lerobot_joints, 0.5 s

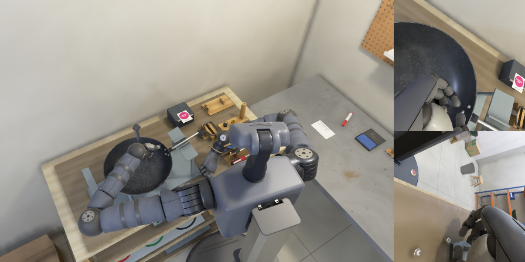R joints 71 25 -110 93 -57 40 54, 389 39 33, 22 48 -85, -91 41 -1, 7, tips 17 31 106, 18 63 108, 6 43 74, -10 40 66, -22 39 59. L joints 32 84 -36 132 74 -55 124, 454 248 257, 23 -81 -54, -53 -57 63, 4, tips 18 -33 106, 18 -61 107, 7 -43 74, -10 -40 66, -21 -39 60. Torso joints 731. Base. Camera -417 386 1478, 58 -22 -78, -33 -94 2
{"right_j1.pos": 71.4, "right_j2.pos": 25.3, "right_j3.pos": -109.8, "right_j4.pos": 93.2, "right_j5.pos": -57.3, "right_j6.pos": 40.3, "right_j7.pos": 54.2, "right_grip.pos": 7, "right_thumb_x.pos": 17.2, "right_thumb_y.pos": 31.1, "right_thumb_z.pos": 106.1, "right_index_x.pos": 17.7, "right_index_y.pos": 62.9, "right_index_z.pos": 107.9, "right_middle_x.pos": 6.3, "right_middle_y.pos": 43.1, "right_middle_z.pos": 74.0, "right_ring_x.pos": -9.7, "right_ring_y.pos": 40.2, "right_ring_z.pos": 66.0, "right_little_x.pos": -21.6, "right_little_y.pos": 39.2, "right_little_z.pos": 59.0, "left_j1.pos": 32.0, "left_j2.pos": 84.3, "left_j3.pos": -36.5, "left_j4.pos": 131.5, "left_j5.pos": 73.7, "left_j6.pos": -55.2, "left_j7.pos": 124.5, "left_grip.pos": 4, "left_thumb_x.pos": 17.8, "left_thumb_y.pos": -33.5, "left_thumb_z.pos": 106.2, "left_index_x.pos": 18.0, "left_index_y.pos": -60.8, "left_index_z.pos": 107.4, "left_middle_x.pos": 6.6, "left_middle_y.pos": -43.2, "left_middle_z.pos": 73.9, "left_ring_x.pos": -9.6, "left_ring_y.pos": -40.3, "left_ring_z.pos": 65.5, "left_little_x.pos": -21.4, "left_little_y.pos": -39.0, "left_little_z.pos": 59.6, "t1.pos": 730.7, "forward.pos": 0.0, "left.pos": 0.0, "turn_left.pos": 0.0}

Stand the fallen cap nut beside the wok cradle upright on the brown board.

{"right_j1.pos": 70.2, "right_j2.pos": 24.9, "right_j3.pos": -109.8, "right_j4.pos": 91.9, "right_j5.pos": -57.2, "right_j6.pos": 40.6, "right_j7.pos": 52.9, "right_grip.pos": 8, "right_thumb_x.pos": 17.0, "right_thumb_y.pos": 31.1, "right_thumb_z.pos": 106.1, "right_index_x.pos": 17.6, "right_index_y.pos": 63.1, "right_index_z.pos": 107.4, "right_middle_x.pos": 6.2, "right_middle_y.pos": 43.3, "right_middle_z.pos": 73.7, "right_ring_x.pos": -9.7, "right_ring_y.pos": 40.2, "right_ring_z.pos": 65.5, "right_little_x.pos": -21.4, "right_little_y.pos": 39.2, "right_little_z.pos": 58.4, "left_j1.pos": 32.0, "left_j2.pos": 84.3, "left_j3.pos": -36.5, "left_j4.pos": 131.6, "left_j5.pos": 73.7, "left_j6.pos": -55.2, "left_j7.pos": 124.5, "left_grip.pos": 4, "left_thumb_x.pos": 17.8, "left_thumb_y.pos": -33.3, "left_thumb_z.pos": 106.3, "left_index_x.pos": 17.7, "left_index_y.pos": -60.9, "left_index_z.pos": 107.5, "left_middle_x.pos": 6.6, "left_middle_y.pos": -43.2, "left_middle_z.pos": 73.2, "left_ring_x.pos": -9.6, "left_ring_y.pos": -40.5, "left_ring_z.pos": 64.8, "left_little_x.pos": -21.3, "left_little_y.pos": -39.0, "left_little_z.pos": 59.7, "t1.pos": 730.7, "forward.pos": 0.0, "left.pos": -0.1, "turn_left.pos": 0.0}
